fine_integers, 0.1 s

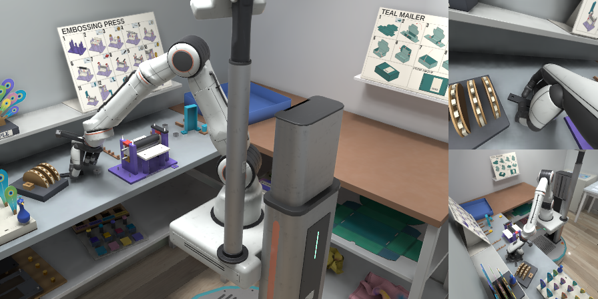R 653 231 2, 18 29 -94, 85 -52 1, 4, tips 24 47 155, 25 82 157, 9 63 92, -14 58 83, -31 58 75. Base. Camera -752 971 889, 60 -66 -46, -73 -68 2
65337,23089,223,-25631,-14392,-4600,382,2420,4733,15485,2549,8204,15707,937,6285,9205,-1395,5845,8289,-3092,5838,7461,0,0,0

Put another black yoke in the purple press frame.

65327,23141,310,-25629,-14387,-4606,0,2521,5233,15285,2649,7804,15507,934,6301,9078,-1395,6045,8089,-3080,5904,7252,-4,0,-2
